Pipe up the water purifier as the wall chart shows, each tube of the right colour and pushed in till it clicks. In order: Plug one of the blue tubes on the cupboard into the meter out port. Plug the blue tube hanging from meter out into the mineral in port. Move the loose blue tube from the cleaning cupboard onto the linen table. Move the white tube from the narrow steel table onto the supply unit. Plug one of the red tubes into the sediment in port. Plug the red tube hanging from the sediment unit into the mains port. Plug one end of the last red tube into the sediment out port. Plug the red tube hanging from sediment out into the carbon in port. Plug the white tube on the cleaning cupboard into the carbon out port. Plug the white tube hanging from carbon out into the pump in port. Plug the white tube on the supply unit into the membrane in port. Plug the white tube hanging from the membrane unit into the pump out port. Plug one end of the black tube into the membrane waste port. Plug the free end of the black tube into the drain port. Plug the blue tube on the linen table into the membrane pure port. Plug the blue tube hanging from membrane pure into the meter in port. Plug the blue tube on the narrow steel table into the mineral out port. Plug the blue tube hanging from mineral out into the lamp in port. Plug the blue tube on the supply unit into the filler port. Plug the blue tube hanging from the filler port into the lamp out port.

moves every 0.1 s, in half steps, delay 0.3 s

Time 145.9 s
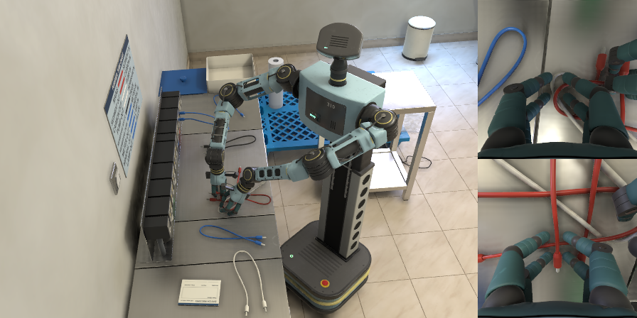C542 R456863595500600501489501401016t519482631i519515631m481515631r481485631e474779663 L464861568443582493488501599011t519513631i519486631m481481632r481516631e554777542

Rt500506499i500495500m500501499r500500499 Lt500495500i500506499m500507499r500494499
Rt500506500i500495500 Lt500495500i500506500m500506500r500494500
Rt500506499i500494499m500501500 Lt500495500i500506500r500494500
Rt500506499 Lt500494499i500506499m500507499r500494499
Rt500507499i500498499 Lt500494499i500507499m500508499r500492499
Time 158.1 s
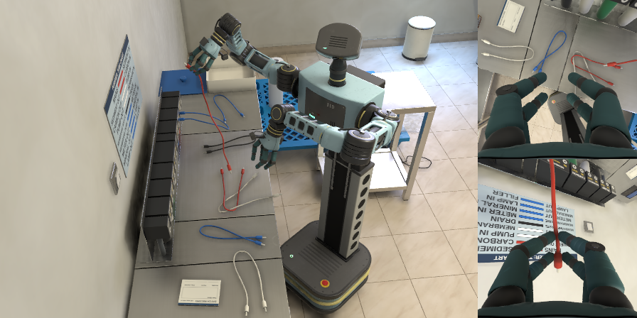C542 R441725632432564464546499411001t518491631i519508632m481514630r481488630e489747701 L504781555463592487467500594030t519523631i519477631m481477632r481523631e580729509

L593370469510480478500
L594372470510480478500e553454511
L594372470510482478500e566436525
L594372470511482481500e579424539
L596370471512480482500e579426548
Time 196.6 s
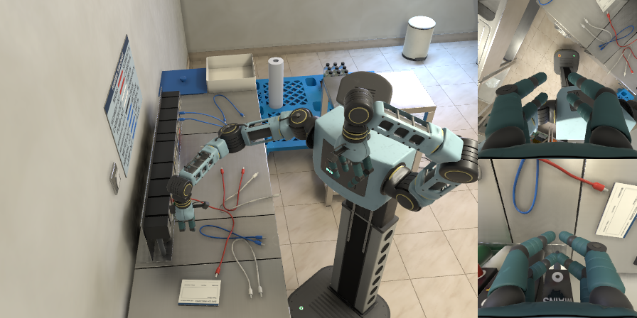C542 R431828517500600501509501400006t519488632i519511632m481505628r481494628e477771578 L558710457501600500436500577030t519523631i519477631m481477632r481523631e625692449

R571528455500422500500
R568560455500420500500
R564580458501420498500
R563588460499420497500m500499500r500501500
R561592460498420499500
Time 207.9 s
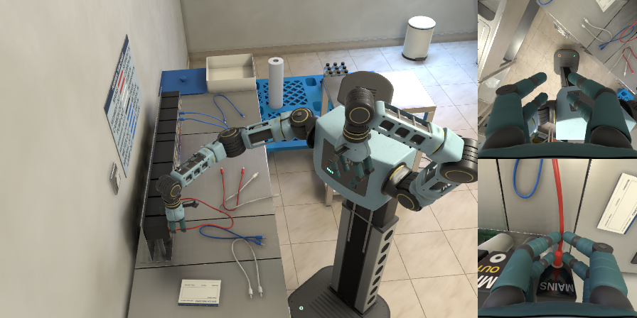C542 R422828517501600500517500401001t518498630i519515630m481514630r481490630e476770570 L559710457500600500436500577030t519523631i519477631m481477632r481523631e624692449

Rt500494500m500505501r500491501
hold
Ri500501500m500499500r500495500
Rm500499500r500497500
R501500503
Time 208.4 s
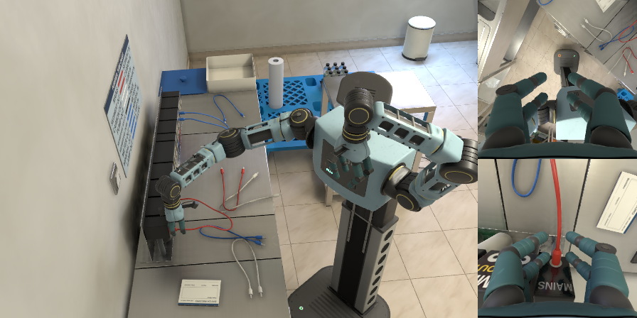C542 R422828516501600500517500401026t518478631i519520631m481521631r481479631e476770570 L559710457501600500436500577030t519523631i519477631m481477632r481523631e625692449

Rr500500501
R504494502
R510472503r500501500
R521446503r500502500
R537432502
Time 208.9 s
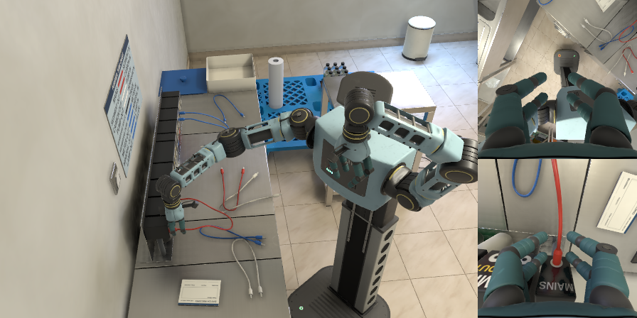C542 R422828517501600500517500401026t518479631i519521631m481521631r481475631e476770570 L559710457500600500436500577030t519523631i519477631m481477632r481523631e625692449

R548434504r500503499
R539454503
hold
Rr500501500
hold
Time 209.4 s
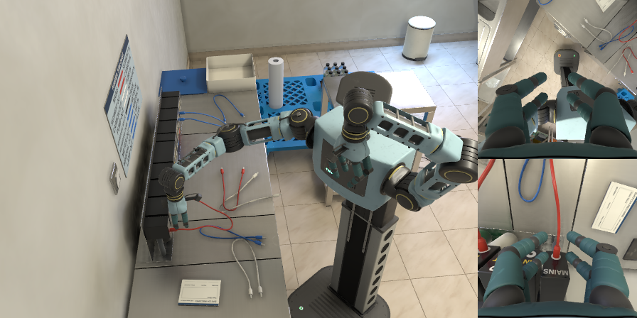C542 R427818517500600500517500401026t518479631i519521631m481521631r481477631e476768576 L558710458501600500436500577030t519523631i519477631m481477632r481523631e625692449

hold
hold
hold
R506496501
R507496499
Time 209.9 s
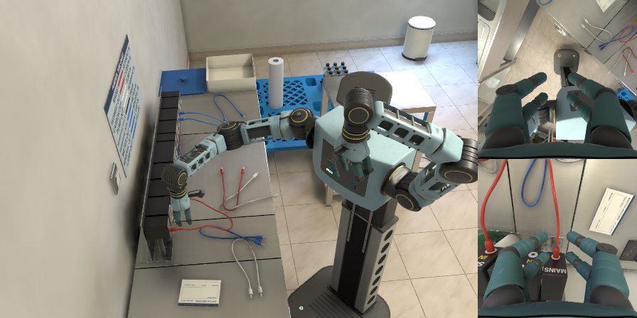C542 R429815517501600500517500401026t518479631i519521631m481521631r481479631e476767577 L558710457501600500436500577030t519523631i519477631m481477632r481523631e625692449

R505498498
hold
hold
hold
B500499500
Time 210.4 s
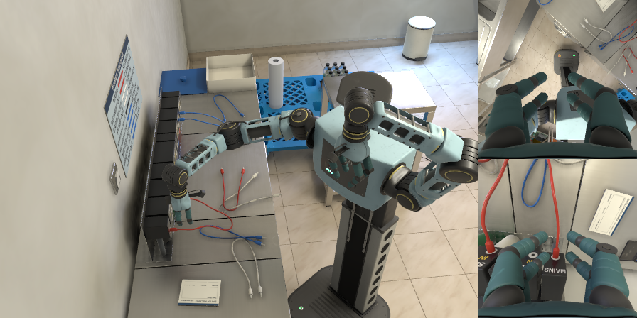C542 R430815517501600500517500401026t518479631i519521631m481521631r481479631e476767577 L559710457501600500436500577030t519523631i519477631m481477632r481523631e625692449

B495494501
B487483502
B479472502
B473463503
B468456504
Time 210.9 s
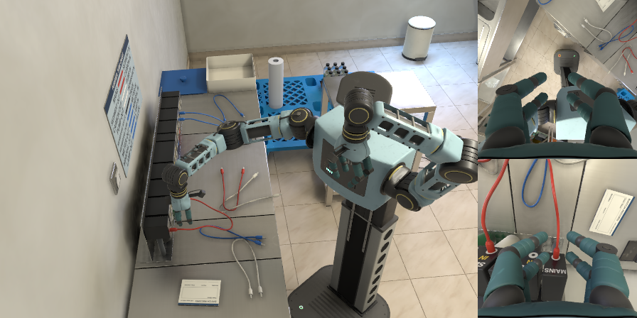C542 R430815518501600501517500402026t518479631i519521631m481521631r481479631e476767579 L559710458501600501436500577030t519523631i519477631m481477632r481523631e625692450

B465453504
B466455504
B470459504
B475466503
B482476502
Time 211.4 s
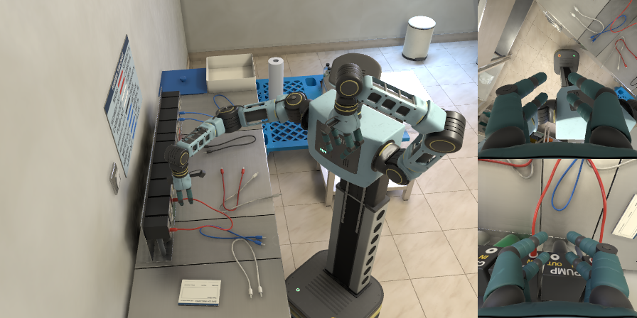C542 R428815546501600500519500402026t518479631i519521631m481521631r481479631e474767603 L558709488501600500435501576030t519523631i519477631m481477632r481523631e625692477

B491488501
hold
hold
hold
hold
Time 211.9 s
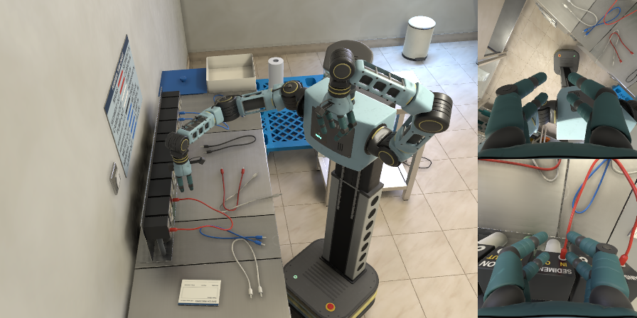C542 R427815561501600500519499402026t518479631i519521631m481521631r481479631e472767621 L557709505501600500434501575030t519523631i519477631m481477632r481523631e624693496

hold
hold
hold
hold
hold
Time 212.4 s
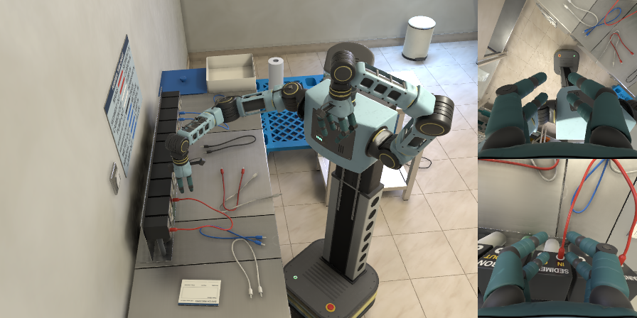C542 R427815560501600500519500402026t518479631i519521631m481521631r481479631e472767621 L557710503501600500434500575030t519523631i519477631m481477632r481523631e624692496

hold
hold
R505498507500502500500 L502504508499502502500t500499500i500501500m500502500r500499500
R513504526500516500500 L491524520498514504500t500498500i500503500m500504499r500497500e494510483
R523510549500534500500 L477552538494526506500t500494499i500510498m500511497r500490498e488520464
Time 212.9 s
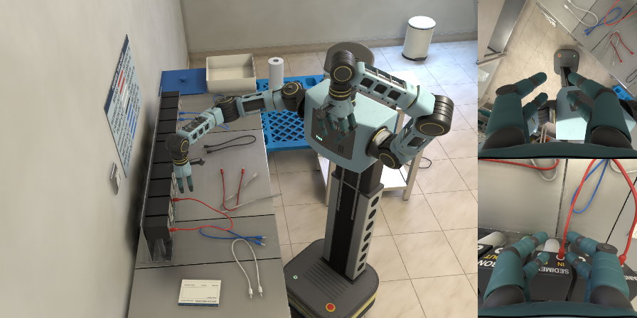C542 R427815559501600500519500402026t518479631i519521631m481521631r481479631e472767621 L557710503501600500434500575030t519523631i519477631m481477632r481523631e624692496

R537516578500554500500 L461582558491542511500t500498500i500503500m500504499r500497500e475530445
R544520598500568500500 L451602576491554516500t500493498i500509497m500510497r500490497e471530450
R551524610500574500500 L448614586492560518500t500500501i500498501m500497501r500502501e465528456
R552530613500578500500 L447620587496562520500i500498501r500502501e456528460
R550542608499578497500 L447620587497564521500t500502501m500495502
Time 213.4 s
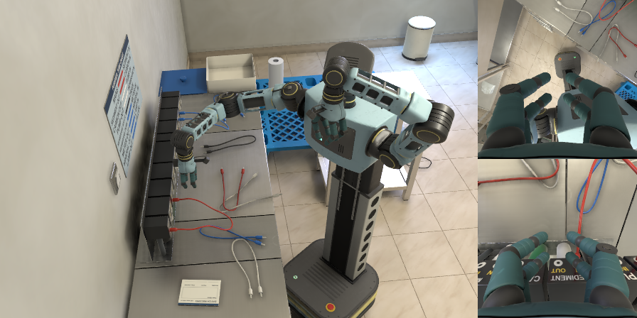C542 R432817569500600500496500400026t518479631i519521631m481521631r481479631e473768630 L552720510496600496449501586020t519519631i519482630m481484630r481518630e622695491

R549554602499580497500 L445620586499564522500
R546562599499578497500 L445620584502564522500
R546566599501578498500 L445622584504564523500e433522488
R546566599501578498500 L445622584506564522500e426526493
R547566597501578498500 L446622585508564523500e420530497
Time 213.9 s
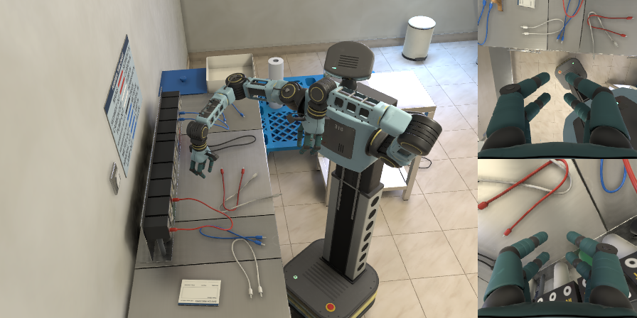C542 R442827593499600499440499420026t518479631i519521631m481521631r481479631e483762655 L539747530480598497495502600021t519519631i519481631m481481631r481519631e611700484

R547566597501578498500 L446620585509564521500e411540499
R544564593500574500500 L445620584512566520500e404548504
R540556584500558500500 L445622584512566520500
R533546569500538500500 L443622583514564519500
R522528542 L443622583517564519500
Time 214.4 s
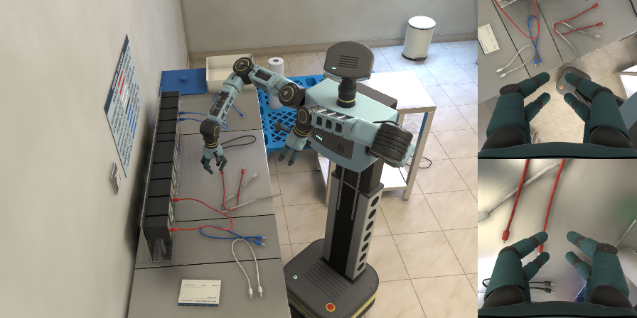C542 R453842614500600500405500469026t518479631i519521631m481521631r481479631e492751667 L526775549469594514542501591021t519519631i519481631m481481631r481519631e594706484

R513512518500508500500 L444622581518564517500
R504500505500502500500 L442622580518562517500
R503498499 L442622580517560514500
L442624580515544510500
L445628575510528508500
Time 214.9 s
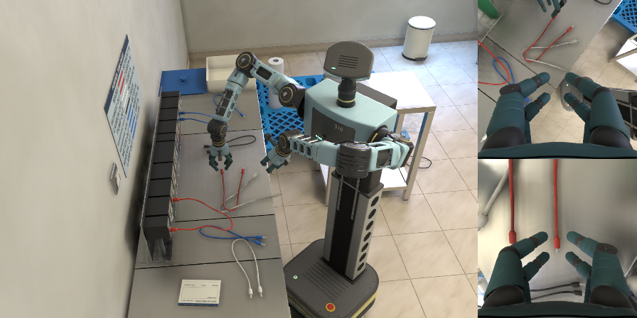C542 R458850626499600500400499492026t518479631i519521631m481521631r481479631e496746670 L512802569472587540581499559021t519519631i519481631m481481631r481519631e570724487

L456638555e453610572
L466644532e472602562
L475632512e486592550
L484608500
L492570498
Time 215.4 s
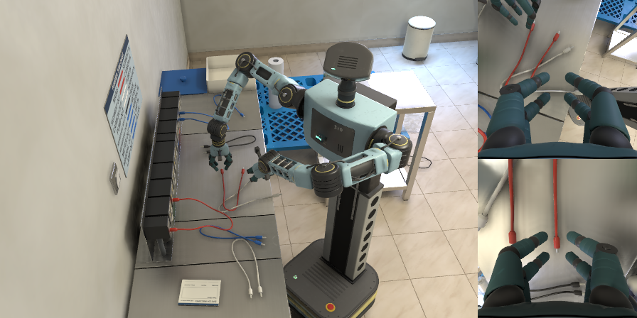C542 R458850626500600500400500492026t518479631i519521631m481521631r481479631e496746670 L500831585481582554594499535021t519519631i519481631m481481631r481519631e555754498

hold
hold
hold
hold
hold
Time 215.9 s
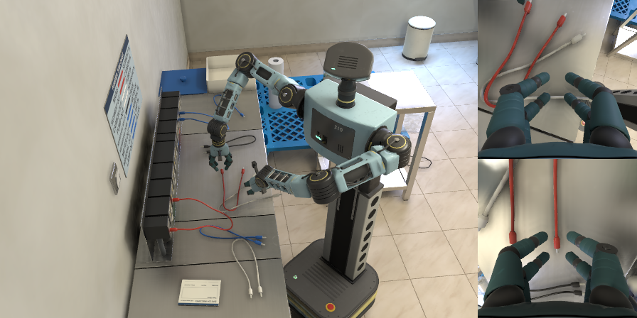C542 R458850625500600500400500491026t518479631i519521631m481521631r481479631e496746670 L497849586480582554593500536021t519519631i519481631m481481631r481519631e554769505

hold
L501498498
R501500498 L499498497
hold
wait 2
R505516498500498500500 L504514500
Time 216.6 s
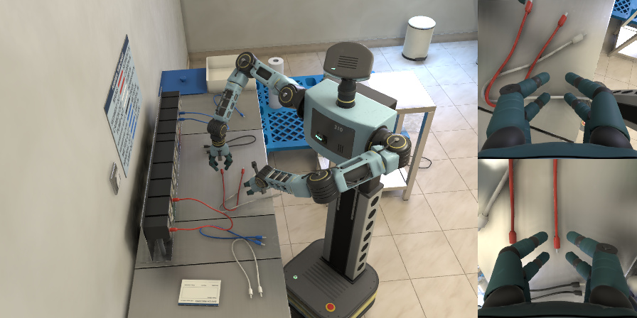C542 R458850625500600500400500491026t518479631i519521631m481521631r481479631e496746670 L496849586480582554593500536021t519519631i519481631m481481631r481519631e554769505

R507534499 L507530499e508532507
R507548499500496500500 L506540501e510544510
R506552501 L504542500e511544513
R504552500 L504544500
R504548500 L504540500
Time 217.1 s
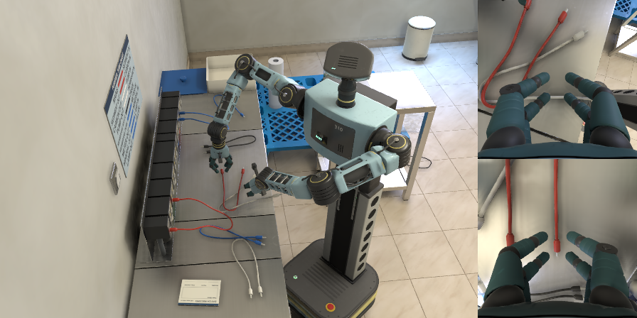C542 R458854625500600500400500491026t518479631i519521631m481521631r481479631e495748670 L497852586480582554593500536021t519519631i519481631m481481631r481519631e554771506

R504532500 L504528500
hold
hold
hold
Rt500500501r500499501
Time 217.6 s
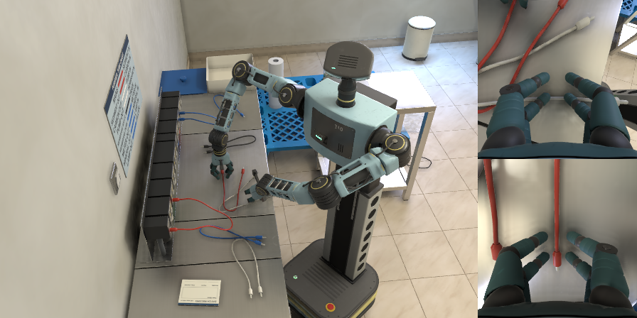C542 R458863625500600500401500489026t518479631i519521631m481521631r481479631e492754667 L497860586479582554593500536021t519519631i519481631m481481631r481519631e556779508

Rm500494502r500506501 Lr500501500
Rm500490498r500510498
Rm500490498r500510498 Lm500501500
Rm500492498
Rm500495499 L503502499
Rm500495499r500504499 Lm500501500r500501501
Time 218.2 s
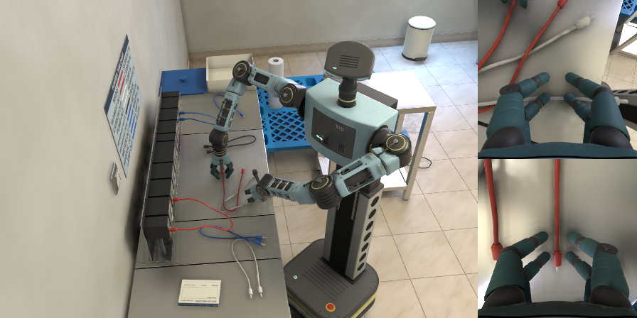C542 R458863625499600500401499489026t518479631i519522631m481520632r481482631e492754667 L497860586479582553593500536021t519519631i519481631m481480631r481519631e556779509

Rm500494499r500505499
Rr500506499
Rr500507499
Rm500495499 Lr500502500
Rr500507498 Lm500502499
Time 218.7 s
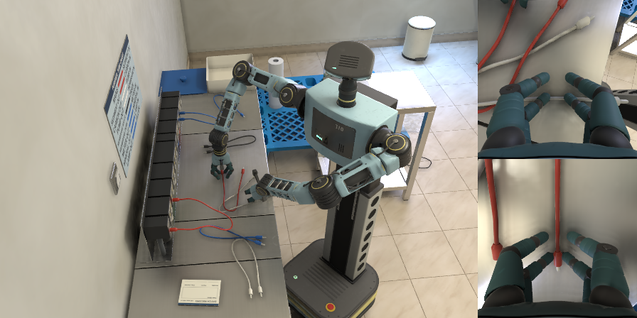C542 R458863625500600499401500489025t518480631i519521631m481514631r481487630e492754667 L497860586479582553593500536021t519519631i519481631m481481631r481519631e556779509

hold
Lm500502500
hold
Rt500505500i500496500m500501500r500499500
Lr500502501
Ri500496500
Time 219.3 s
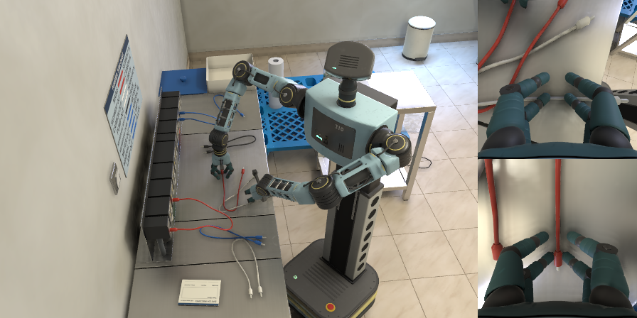C542 R458863625500600500401500489025t518480631i519522631m481514631r481488631e492754667 L497860586479582554593500536021t519519631i519481631m481481631r481519631e556779509

Rt500505500i500496500
Rt500505500i500496500m500501500
Rt500505500i500496500
R498508499502500501500t500506499i500496500r500499500
Ri500496500
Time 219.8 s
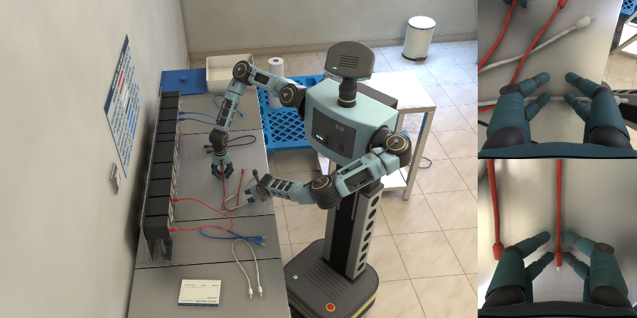C542 R459863625500600500401500489018t518482631i519517631m481516631r481487631e492754667 L497860586479582553593501536021t519519631i519481631m481481631r481519631e556779509

Ri500496500
Rt500499500i500496500
Rm500502501r500499501
Ri500496501
Ri500499501
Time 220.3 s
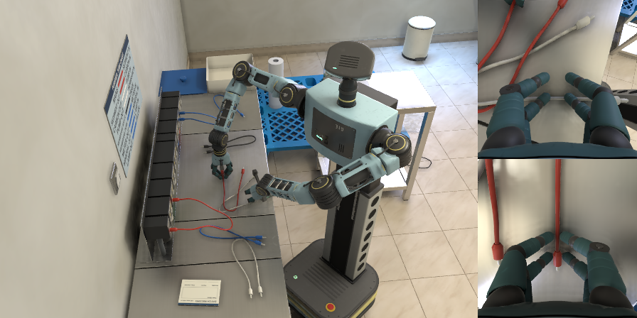C542 R458864625500600500401500489007t518488631i519511630m481516630r481485631e492754667 L497860586479582553593500536021t519519631i519481631m481481631r481519631e556779509

Rt500504499i500495498m500494498r500506498
Rt500509497i500489494m500487495r500514495 Lm500501499
Rt500513495i500483491m500481492r500520492
R502506501i500484492
hold
hold
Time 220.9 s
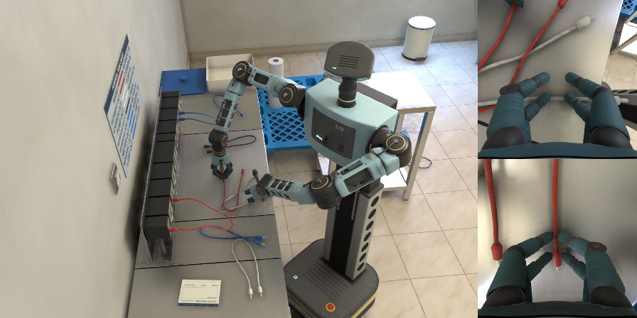C542 R458864625500600500401500489003t518488630i519508630m481513630r481486630e492754667 L497860586479582553593500536021t519519631i519481631m481481631r481519631e556779509

hold
R500470496
R501430487500496500500 Lm500501500
R498388467500476500500
R500366447500452500500
R496358434500430500500r500517492 Lm500501501r500501501
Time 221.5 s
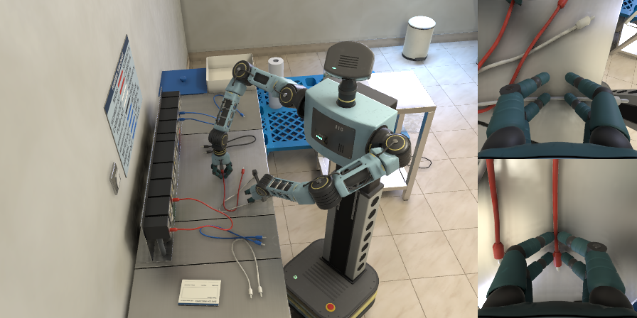C542 R458861625500600500401500489003t518488630i519508630m481512630r481487630e492754667 L497860586480582553593500536021t519519631i519481631m481481630r481519631e556779509

R495356426500418500500 Lm500501501
R493356425500412500500 Lr500501501
R494356428504410502500
R497360435512414511500
R500364443519418524500m500484493
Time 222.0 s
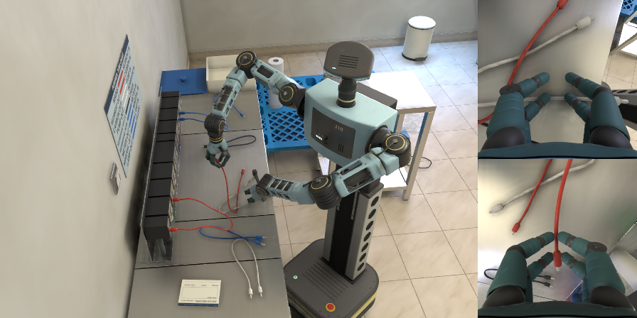C542 R456832612499600500415499448003t518489630i519508630m481512630r481487630e496745670 L497860586480582553593500536021t519519631i519481631m481481631r481519631e556779509

R500366450519422536500
R500366454516422541500 Lm500500499
R499366456512424545500 Lm500499500
R501366457507424545500
R500366459502424547500 Lr500500499
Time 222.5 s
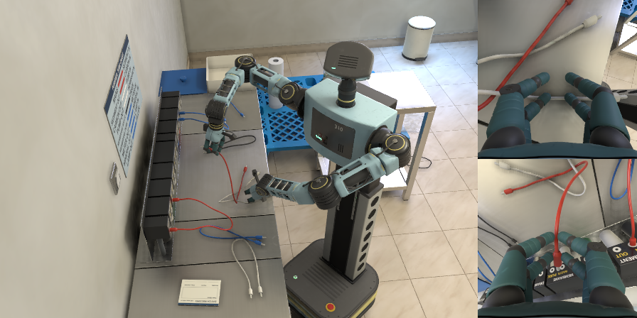C542 R455801599482598506464499407003t518489630i519508630m481512630r481487630e492748667 L497860586479582553593500536021t519519631i519481631m481482631r481520632e556779509

R500366459497424546500
R499364461492434548500e516486516
R498360462487446548500e512492511
R493354476482466549500e508494507
R489348491479484550500 Lr500500501
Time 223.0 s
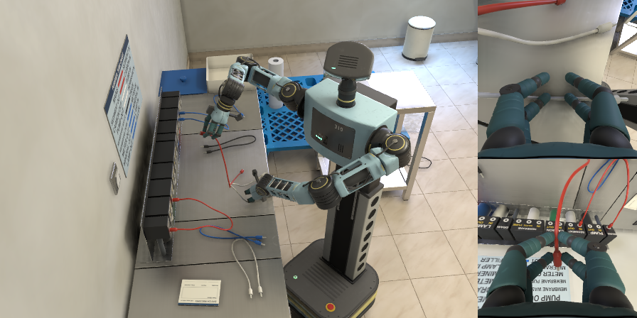C542 R453771589449585488522500402003t518489630i519508630m481512630r481487630e491748667 L497860586479582553593500536021t519519631i519481631m481481631r481519631e556779509

R483348518479496546500
R481352538482500536500
R480368544489500524500
R483394539
R490436522
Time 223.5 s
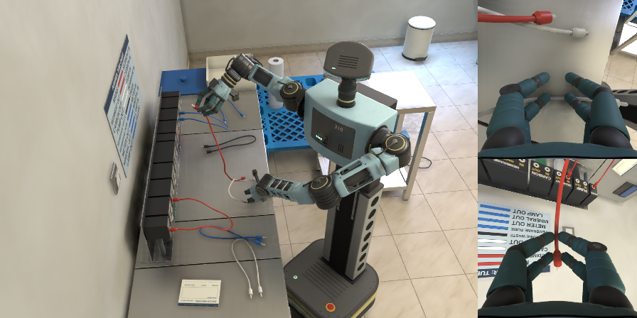C542 R449738586427560468540500409003t518489630i519508630m481512630r481487630e493747668 L497860586479582553593500536021t519519631i519481631m481481631r481519631e556779509

hold
R502492501i500483491
hold
hold
hold
